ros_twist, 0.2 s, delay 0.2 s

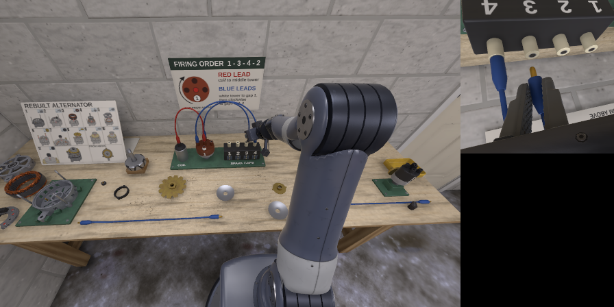R 624 38 154, 65 30 -70, -40 92 2, 14. Base. Head -2 46. Camera 21 150 663, 69 -3 -72, -4 -100 0

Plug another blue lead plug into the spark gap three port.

twist: {linear: {x: 0.007, y: 0.007, z: -0.052}, angular: {x: 0.00, y: 0.00, z: 0.00}}
gripper: {position: 0.000}
cmd_vel: {linear: {x: 0.000, y: 0.000}, angular: {z: 0.00}}
head: {pan: 0.00, tilt: 0.00}
